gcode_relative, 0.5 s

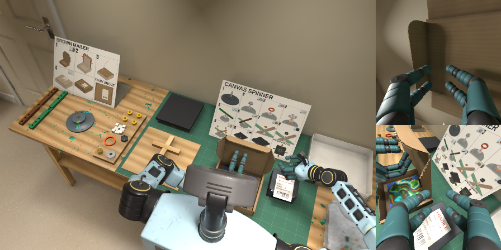R 539 -169 196, 40 67 -63, 89 -44 9, 28, tips 19 -22 131, 19 22 131, -19 22 131, -19 -22 131. L 506 16 198, 93 1 37, 37 1 -93, 26, tips 18 22 131, 19 -20 131, -19 -20 131, -19 22 131. Base. Camera -227 -53 1270, 58 25 -78, 40 -92 0

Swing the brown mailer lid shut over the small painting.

T1 G91 G1 X0.0 Y0.0 Z0.0 A0.0 B0.0 C0.0 S27.9
T2 G91 G1 X-0.8 Y0.2 Z15.6 A0.2 B-4.9 C0.0 S27.3
